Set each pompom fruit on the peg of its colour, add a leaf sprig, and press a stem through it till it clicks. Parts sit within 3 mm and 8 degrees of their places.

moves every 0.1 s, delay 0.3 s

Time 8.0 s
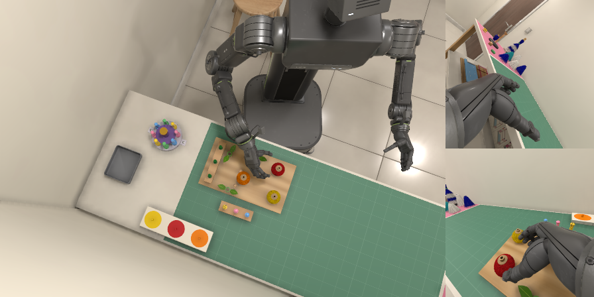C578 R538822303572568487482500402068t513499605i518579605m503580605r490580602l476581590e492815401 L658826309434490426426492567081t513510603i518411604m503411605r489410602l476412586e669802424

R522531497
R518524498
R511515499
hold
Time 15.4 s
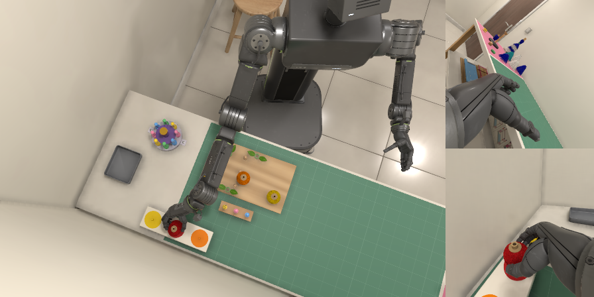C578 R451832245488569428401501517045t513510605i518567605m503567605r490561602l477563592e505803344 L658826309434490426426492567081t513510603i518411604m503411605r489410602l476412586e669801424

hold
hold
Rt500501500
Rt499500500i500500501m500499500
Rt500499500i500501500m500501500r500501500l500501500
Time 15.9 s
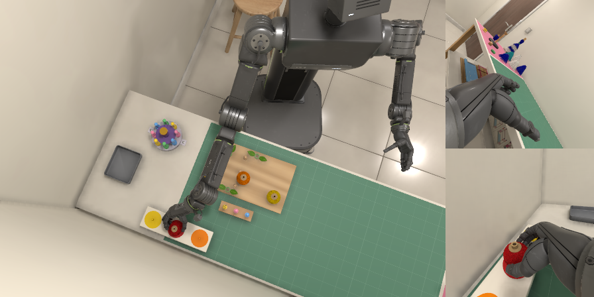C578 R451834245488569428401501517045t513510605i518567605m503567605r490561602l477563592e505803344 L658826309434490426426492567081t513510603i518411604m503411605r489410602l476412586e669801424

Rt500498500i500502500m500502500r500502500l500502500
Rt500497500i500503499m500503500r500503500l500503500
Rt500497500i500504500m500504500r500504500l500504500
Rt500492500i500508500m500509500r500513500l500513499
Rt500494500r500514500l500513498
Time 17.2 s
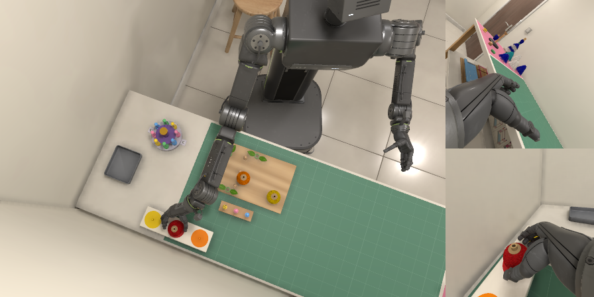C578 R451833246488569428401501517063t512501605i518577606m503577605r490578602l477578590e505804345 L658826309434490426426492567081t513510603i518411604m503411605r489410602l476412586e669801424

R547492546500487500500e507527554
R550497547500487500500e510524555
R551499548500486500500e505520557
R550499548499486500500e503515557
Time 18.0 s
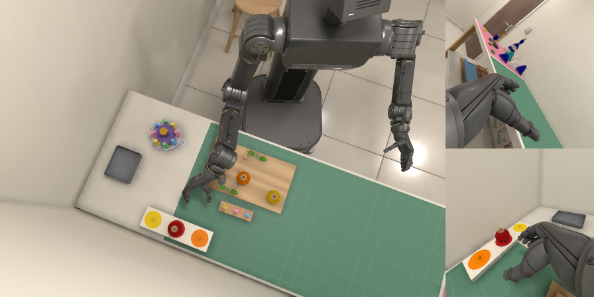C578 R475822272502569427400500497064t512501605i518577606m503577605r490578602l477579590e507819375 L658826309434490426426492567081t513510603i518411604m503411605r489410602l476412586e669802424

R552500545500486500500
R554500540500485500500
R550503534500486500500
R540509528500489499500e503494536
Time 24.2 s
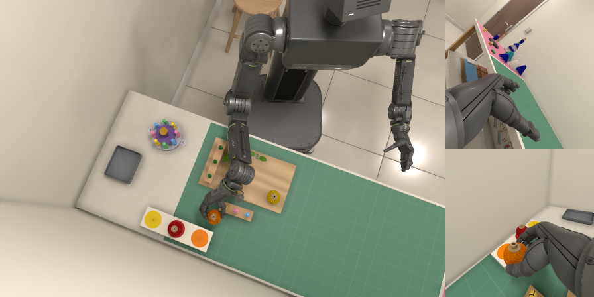C578 R486817254500568427400501501044t513510605i517567605m504567606r490562602l477563592e509813357 L658826309434490426426492567081t513510603i518411604m503411605r489410602l476412586e669801424

R487527484
R493529492
R497522497
hold
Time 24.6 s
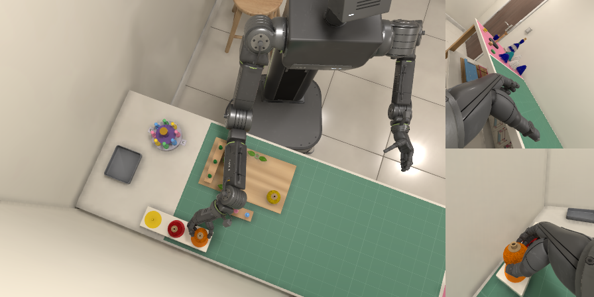C578 R475821239489568428401501515045t513510605i517567605m504567606r490562602l477563592e510803342 L658826309434490426426492567081t513510603i518411604m503411605r489410602l476412586e669801424

hold
Rt499501500
hold
R499500501
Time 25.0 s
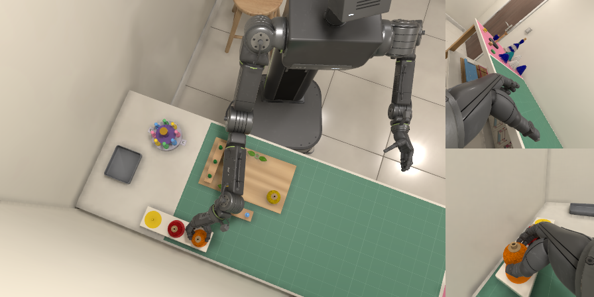C578 R473829237488568428401501517045t513510605i517567605m504567606r490562602l477563592e510801340 L658826309434490426426492567081t513510603i518411604m503411605r489410602l476412586e669801424

Rt500501500
hold
hold
hold
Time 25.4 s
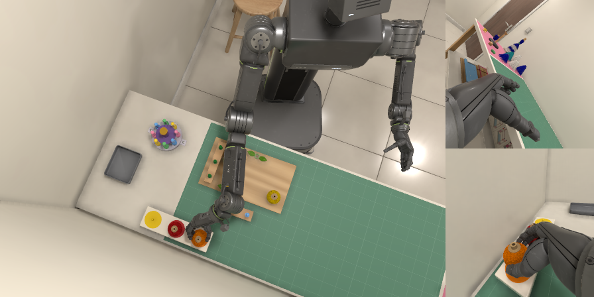C578 R473829237488568428401501517045t512509605i517567605m504567606r490562602l477563592e510801340 L658826309434490426426492567081t513510603i518411604m503411605r489410602l476412586e669801424

hold
hold
R500499501
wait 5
R500500502498500502500
R500501502497500503500
R500504502
R500507501
R500510501
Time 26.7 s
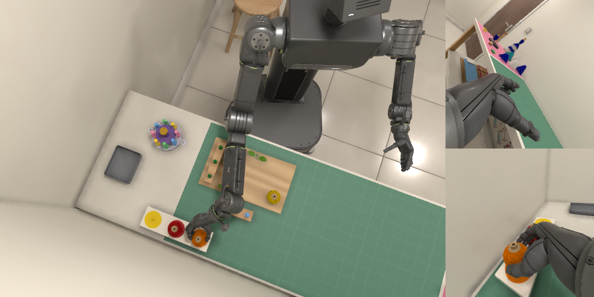C578 R473829237488567427401500517045t512509605i517567605m504567606r490562602l477563592e510801340 L658826309434490426426492567081t513510603i518411604m503411605r489410602l476412586e669801424

R500511501
hold
R500504501
hold
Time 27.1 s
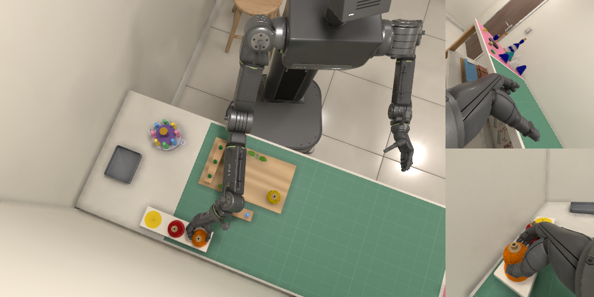C578 R473832237486566426401498517045t512509605i517567605m504567606r490562602l477563592e510802341 L658826309434490426426492567081t513510603i518411604m503411605r489410602l476412586e669801424

hold
R500499501499500500500
hold
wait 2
Rt500501500m500499500
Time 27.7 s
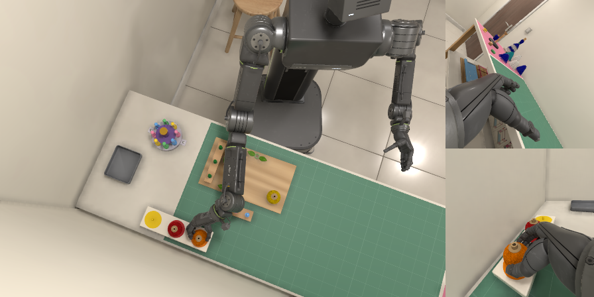C578 R473833237486566426401498517045t512509605i517567605m504567606r490562602l477563592e511802341 L658826309434490426426492567081t513510603i518411604m503411605r489410602l476412586e669801424

Rt500499500m500501500r500501500l500501500
Rt500498500i500502500m500502500r500502500l500502500
Rt500497500i500503500m500502500r500503500l500503500
Rt500497500i500504500m500503500r500503500l500503500
Rt500494500i500506500m500507500r500507500l500507500
Rt500494500i500508500m500508500r500514500l500511499
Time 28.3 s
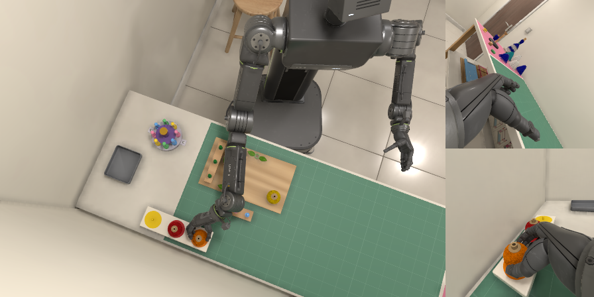C578 R473833237486565426401498517047t512509605i517568605m504569606r490562602l477564592e511802341 L658826309434490426426492567081t513510603i518411604m503411605r489410602l476412586e669801424

Ri500506500
hold
R500497502
R501485507l500501500e491504506
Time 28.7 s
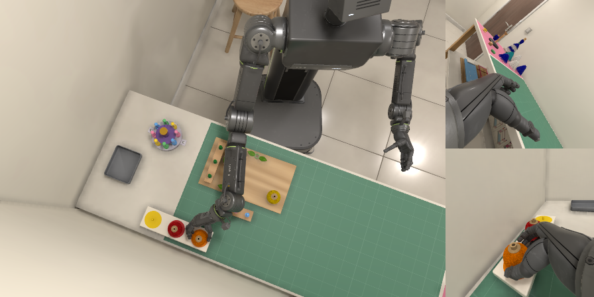C578 R473833237486565426401498517056t512504605i518573605m503573606r490567602l477570592e511802341 L658826309434490426426492567081t513510603i518411604m503411605r489410602l476412586e669801424

R504471513l500501500e487508513
R511462521500497500500l500502500e486514522
R521462527501492500500e494520528
R529470531501486500500e497524535
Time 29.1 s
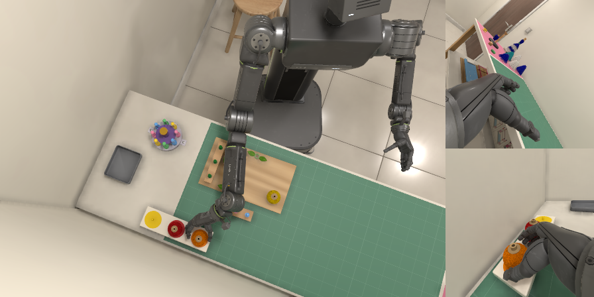C578 R474832237486565425401499517064t512501605i518577605m503578606r490578602l477577591e510802341 L658826309434490426426492567081t513510603i518411604m503411605r489410602l476412586e669801424

R536481533501480500500
R541490534501477500500
R544495534501475500500
R546498534501475500500
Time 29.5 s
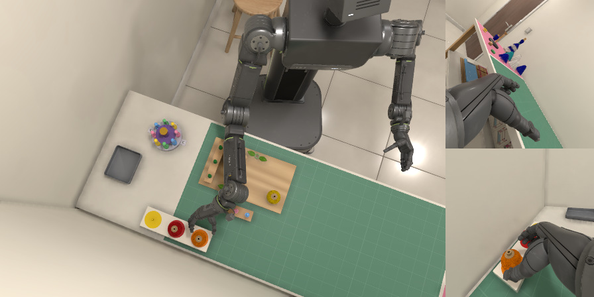C578 R479821245491566425401498510064t512501605i518577605m503578606r490578602l477577591e507808349 L658826309434490426426492567081t513510603i518411604m503411605r489410602l476412586e669802424

R547499534501474500500e487512540
R547500534501474500500e485508538
R547500534501474499500e484505536
R547499534501474499500e484503533
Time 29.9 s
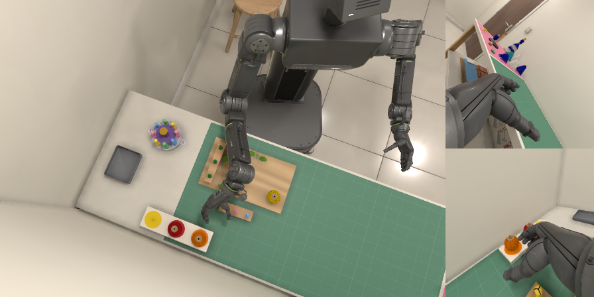C578 R493818255510567426401498485064t512501605i518577605m503578606r490578602l477577591e505815363 L658826309434490426426492567081t513510603i518411604m503411605r489410602l476412586e669802424

R548499534501474499500e484501530
R548500534501474500500e483499527
R548500533501474499500e483497524
R546503531501474499500e482496520
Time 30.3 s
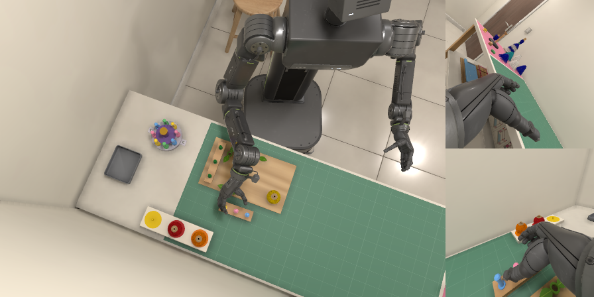C578 R509818266530567433409499458064t512501605i518577605m503578606r490578602l477577591e501817374 L658826309434490426426492567081t513510603i518411604m503411605r489410602l476412586e669802424

R543506527501476499500e484495515
R536514518501482500500
R529520510500489500500
R518518504500494500500
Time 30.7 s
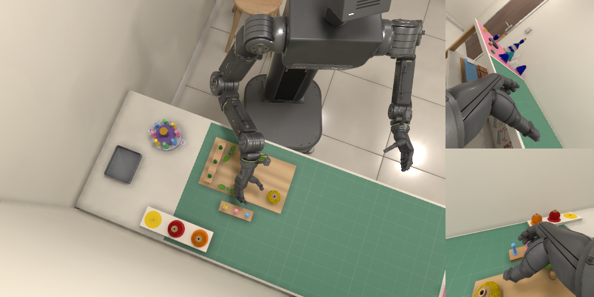C578 R523818275545568442422499438064t512501605i518577605m503578606r490578602l477577591e496817382 L658826309434489426426492567081t513510603i518411604m503411605r489410602l476412586e669801424

hold
hold
hold
R500500501
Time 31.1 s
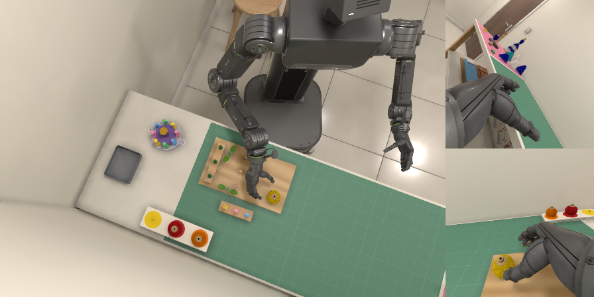C578 R535823281555568453435500424064t512501605i518577605m503578606r490578602l477577591e495817385 L658826309434490426426492567081t513510603i518411604m503411605r489410602l476412586e669802424

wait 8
R504507496
R509515492
R515523488
R517526486500501499500
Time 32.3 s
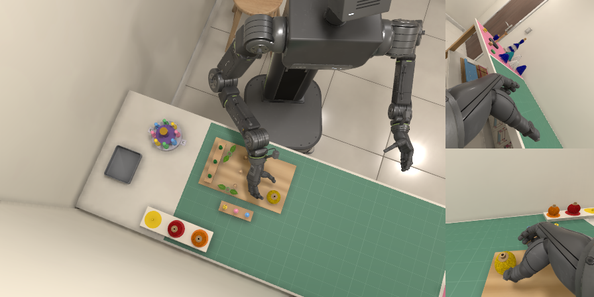C578 R536825281556568453436500423064t512501605i518577605m503578606r490578602l477577591e495817385 L658826309434490426426492567081t513510603i518411604m503411605r489410602l476412586e669802424

R515524488
R512520490
hold
R504506498
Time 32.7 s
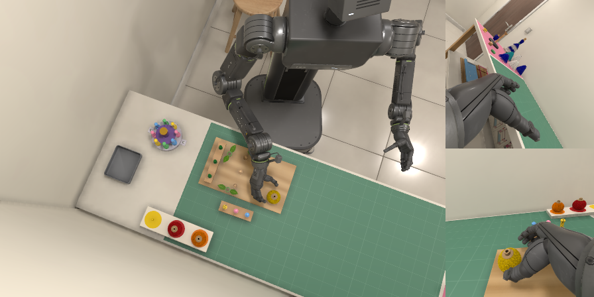C578 R540831277556568453436500423064t512501605i518577605m503578606r490578602l477577591e500818384 L658826309434490426426492567081t513510603i518411604m503411605r489410602l476412586e669802424

R501502500
hold
hold
hold
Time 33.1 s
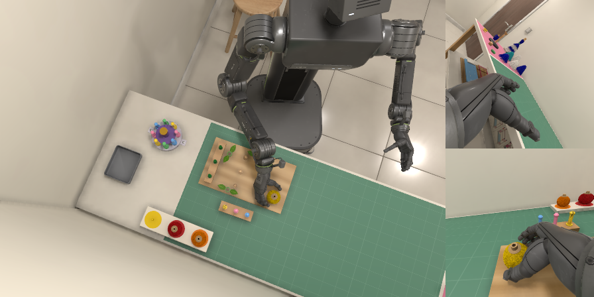C578 R543836275556568453436501424064t512501605i518577605m503578606r490578602l477577591e504819382 L658826309434490426426492567081t513510603i518411604m503411605r489410602l476412586e669802424

Rt500505500i500496500m500496500r500496500l500495501
Rt500509500l500495501
Rt500504500i500496500r500496500l499495500
Rt500503500i500496500m500495500r500495500l499499499
Rt500503500i500495500m500495500
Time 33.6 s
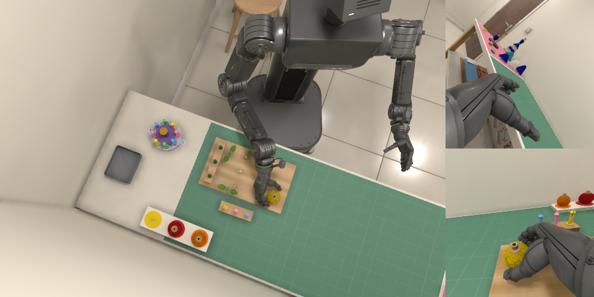C578 R543836275556568453435501424060t512503605i518576605m503576606r490576602l478574592e504820382 L658826309434490426426492567081t513510603i518411604m503411605r489410602l476412586e669802424

Rt500499500i500501500m500500499r500496500
Rt501507500i500497500m500499499
Rt501516498i500493499m500496499
Rt502525496i500487499m500493499
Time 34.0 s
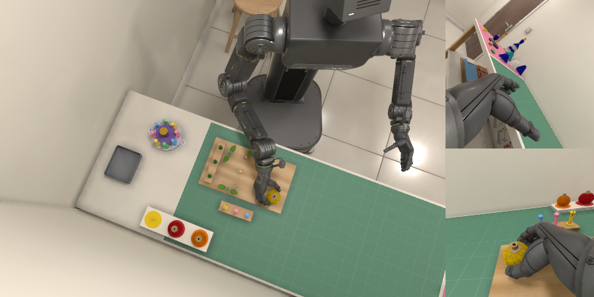C578 R543836275556568453435501424050t512508605i517570605m504570606r490571602l477570592e504820382 L658826309434490426426492567081t513510603i518411604m503411605r489410602l476412586e669802424

Rt501522495i500487499m500493499r500496500l500497500
R500497501t501518497i500488499m500492499r500494500l500494500
R500493501t501510498i500491499m500494499r500494500
R498483500t501506500i500493500m500495500
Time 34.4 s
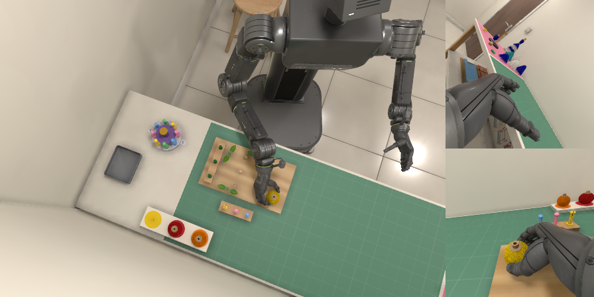C578 R543836275556568453435501424044t513513605i518570605m503570605r490569602l477571592e504820382 L658826309434490426426492567081t513510603i518411604m503411605r489410602l476412586e669802424

R495470500t500503500i500496500m500497500e491496491
R487459498499502500500t500502500e487495488
R475454497500506500500t500501500i500498500m500499500e486494487
R460459494500511500500t500501500i500499500e487494489
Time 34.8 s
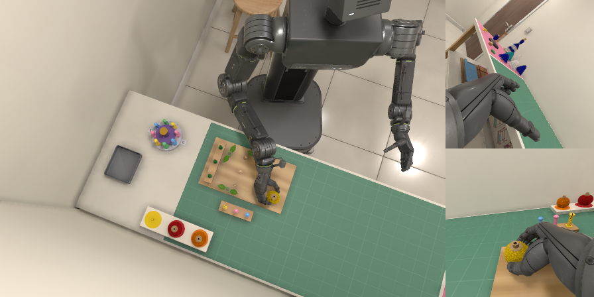C578 R543833275556568453435501424041t513514604i518568605m504568605r490563602l477565592e504819382 L658826309434490426426492567081t513510603i518411604m503411605r489410602l476412586e669802424

R447470492500516500500t500500499e489495493
R438482490500519500500e491496497
R432491490500521500500i499500500e491496498
R430496489500522500500t501500500m500501500e492496498
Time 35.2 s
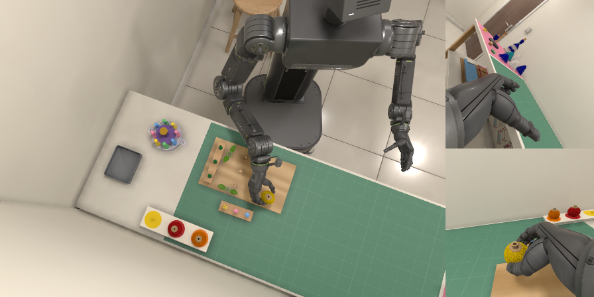C578 R534820273553568449430501429042t512513605i518567606m504568605r490563602l477565592e500818378 L658826309434490426426492567081t513510603i518411604m503411605r489410602l476412586e669802424

R429499489500522500500e492496496
R429500489500521500500t500500501e493496493
R429500489500521500500t500501501i501499500m500499500r500499500l500499500e493495491
R429500488500521501500t500501500e494494488
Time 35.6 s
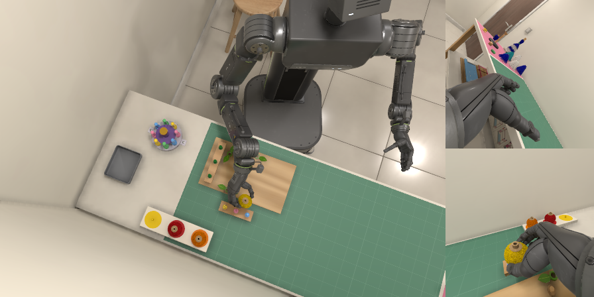C578 R513817269540568439416501446043t513512604i517568606m504568605r490563602l477565592e497816377 L658826309434490426426492567081t513510603i518411604m503411605r489410602l476412586e669802424

R430500488499522501500e494493485
R430500488499522500500m500499500l500499500
R430500488500522500500
R430500488500521500500
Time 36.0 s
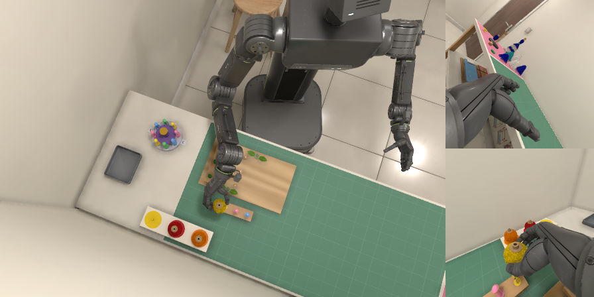C578 R489817265525568431406501466044t513511605i518568606m504568605r490562602l477564592e494815375 L658826309434490426426492567081t513510603i518411604m503411605r489410602l476412586e669802424

R430499488500521500500e493486474
R430499488500521501500e492484471
R430499488500521501500e491480468
R431502489500522500500e493478466
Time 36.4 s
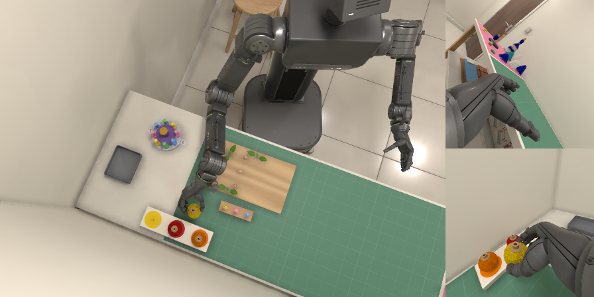C578 R467817261509568427401501489044t513511604i518568606m504568605r490562602l477563592e492812368 L658826309434490426426492567081t513510603i518411604m503411605r489410602l476412586e669802424

R434506489500522500500e494475464
R444512491500519500500
R458519493500514501500
R473525496
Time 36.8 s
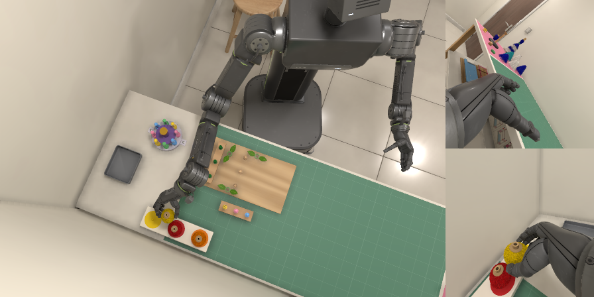C578 R444817256492568427401502512044t513511604i518568606m504568605r490562602l477563592e490806359 L658826309434490426426492567081t513510603i518411604m503411605r489410602l476412586e669801424

R484529498
R492525500
R497516501
hold
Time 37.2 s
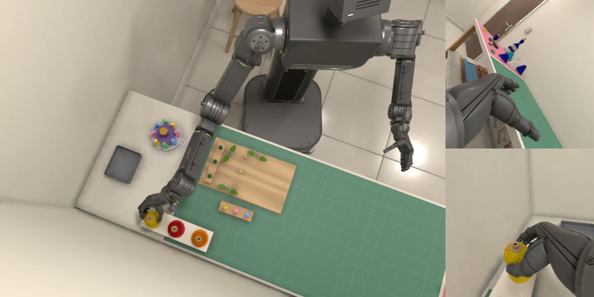C578 R430823254482568429404501526044t513511604i518568606m504568605r490562602l477563592e488800350 L657826309434490426426492567081t513510603i518411604m503411605r489410602l476412586e669802424

hold
hold
hold
hold
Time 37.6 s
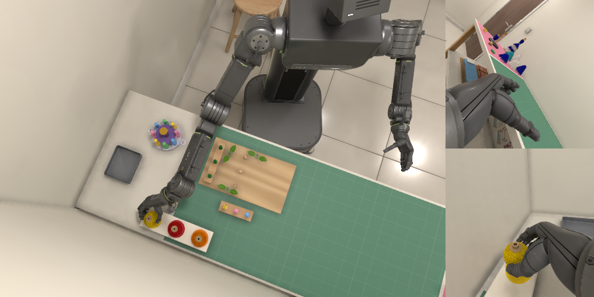C578 R429829254481568429404501527044t513511604i518568606m504568605r490562602l477563592e489799349 L657826309434490426426492567081t513510603i518411604m503411605r489410602l476412586e669802424

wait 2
R500499500504500500500
R501499499507500500500
R501500499507500500500
R501501500
R501504500
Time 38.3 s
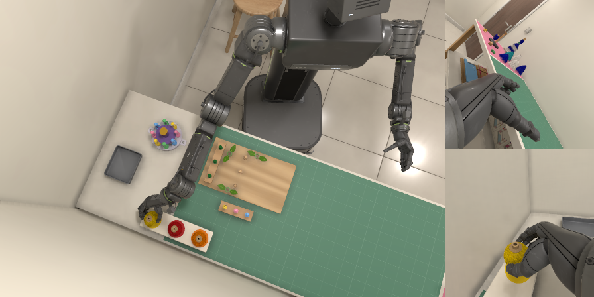C578 R429829254481569430404500527044t513511604i518568606m504568605r490562602l477563592e489799348 L657826309434490426426492567081t513510603i518411604m503411605r489410602l476412586e669802424

R500508501
R500510501
R500511501
R500508501
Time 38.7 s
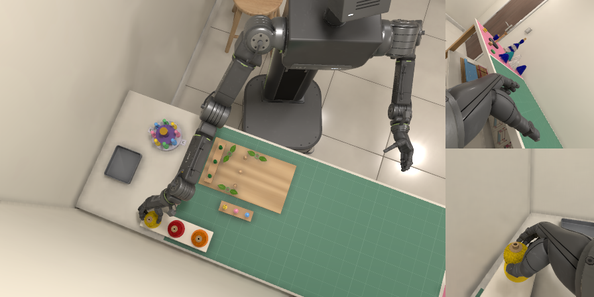C578 R429830254481573434404499527044t513511604i518568606m504568605r490562602l477563592e489797346 L658826309434490426426492567081t513510603i518411604m503411605r489410602l476412586e669802424

hold
hold
hold
hold
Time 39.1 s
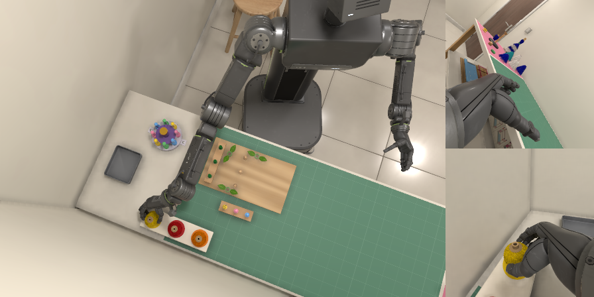C578 R429833254481573434404499527044t513511604i518568606m504568605r490562602l477563592e490797346 L658826309434490426426492567081t513510603i518411604m503411605r489410602l476412586e669802424

Rt500501500
Rt500499500i500499500m500499500
Ri500501500m500501500r500501500l500501500
Rt500498500i500502500m500502500r500502500l500502500
Rt500498500i500503500m500503500r500503500l500503500
Rt500497500i500504500m500504500r500504500l500504500
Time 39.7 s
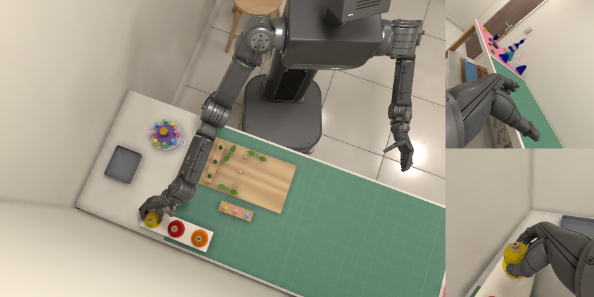C578 R429834254481573434404499527044t513511604i518568606m504568605r490562602l477563592e490797346 L658826309434490426426492567081t513510603i518411604m503411605r489410602l476412586e669802424

Rt500492500i500508500m500508500r500513500l500512499
Rt500489500i500510500m500510500r500516500l500515498
Rt500491500
hold
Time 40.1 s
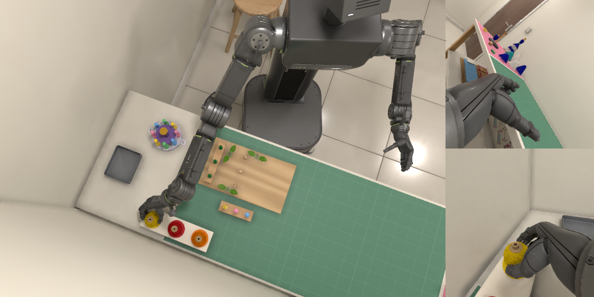C578 R429834254481573434404499527048t513509604i518570606m504570605r490564602l477566592e490797346 L658826309434490426426492567081t513510603i518411604m503411605r489410602l476412586e669802424

hold
hold
R502493504
R503482509
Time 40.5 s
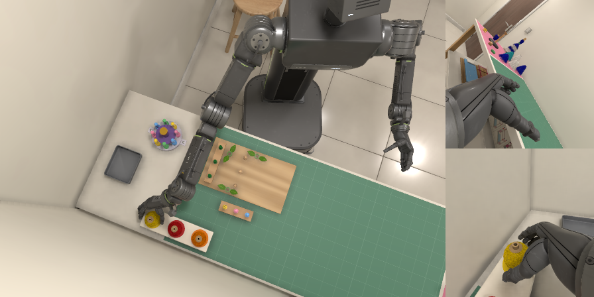C578 R429834254481573434404499527070t512498604i518580606m503580605r490581602l477581589e490797346 L658826309434490426426492567081t513510603i518411604m503411605r489410602l476412586e669802424

R504474514
R505470516
R504474514
hold
R501491505
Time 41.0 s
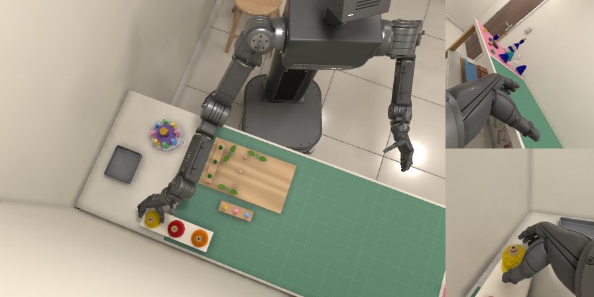C578 R429829256481573434404499527070t512498604i518580606m503580605r490581602l477581589e489799348 L657826309434490426426492567081t513510603i518411604m503411605r489410602l476412586e669802424

hold
hold
R500499501
hold
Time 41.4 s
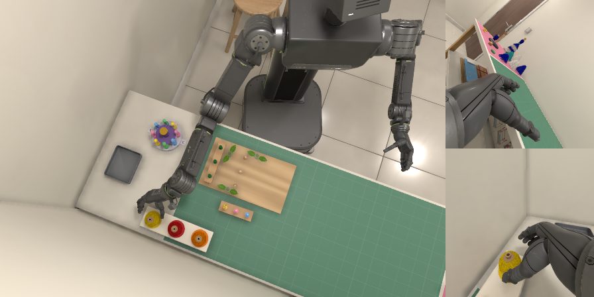C578 R430823259481573434404499527070t512498604i518580606m503580605r490581602l477581589e488801352 L658826309434490426426492567081t513510603i518411604m503411605r489410602l476412586e669802424

Rt504503501i500503499m500501500
Rt528519500i501514496m500508500r500503499l500501500
Rt546542489i502525489m500522498r499514497l498505497
Rt544562473i504532481m500534491r498523493l495510495
Rt516570461i504528479m500538482r496531486l491518486
Rt490556465m500527483r497525486l491520483
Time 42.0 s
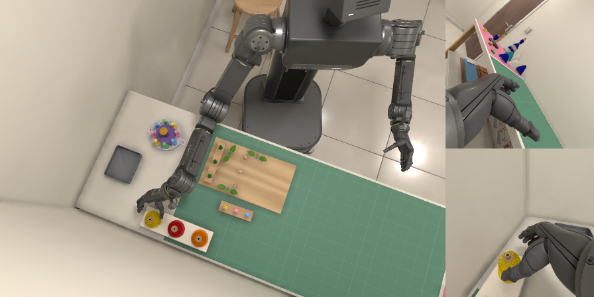C578 R430823259481573434404499527069t519501605i518584605m503582605r490581602l477581589e488801352 L658826309434490426426492567081t513510603i518411604m503411605r489410602l476412586e669802424

Rt484531480i501507493m500513490r498515489l494512489
Rt490509495i499498502m500502498
Rt497495506i494480517m500485511r500494504
Rt494482511i491453525m500440515r501464515l502483510
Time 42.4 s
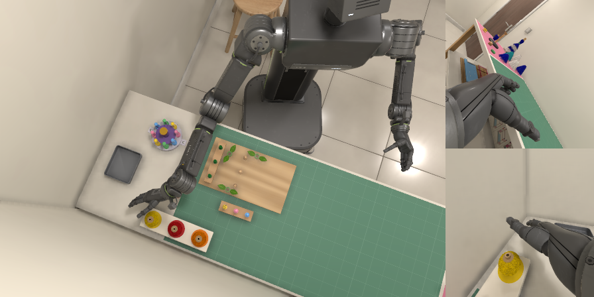C578 R430823259481573434404499527033t561575569i522619584m503623591r486613590l469596580e488801352 L658826309434490426426492567081t513510603i518411604m503411605r489410602l476412586e669802424

Rt485471511i493431520m501416489r504427501l508450507
Rt475463502i497440508m502429466r505426470l513435484
Rt474467495i501464499m502465462r505452456l510451466
Rt483480493i501488498r502484466l507480466
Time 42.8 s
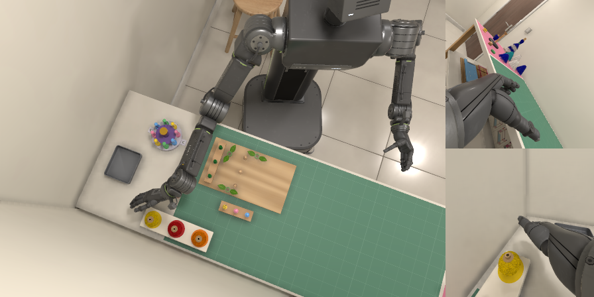C578 R430823259481573434404499527013t549580569i517602597m503608601r486608593l467597578e488801352 L658826309434490426426492567081t513510603i518411604m503411605r489410602l476412586e669802424

Rt492490497i500497499m500498494l503497483
Rt497497498i500496499m500499495r500499496l502500494
R503499503501498501500t499499499i500498499l501500498
R508499507502494502500t498498498i500497499
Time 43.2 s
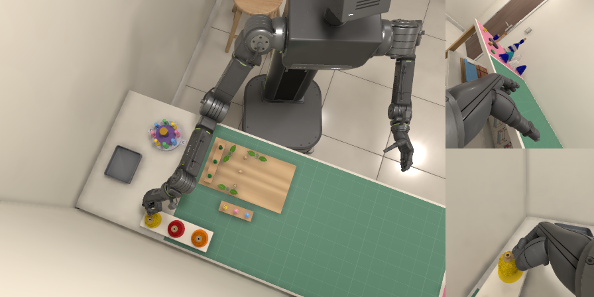C578 R430823259481573434404499527000t523541571i514544606m505537567r492534559l480533556e488801352 L658826309434490426426492567081t513510603i518411604m503411605r489410602l476412586e669802424

R514500513504488503500t498499499e492510524
R520500518506483505500t499499499i500499500e488513534
R524500521507479506500t499500499i500501500
R526500523508477506500
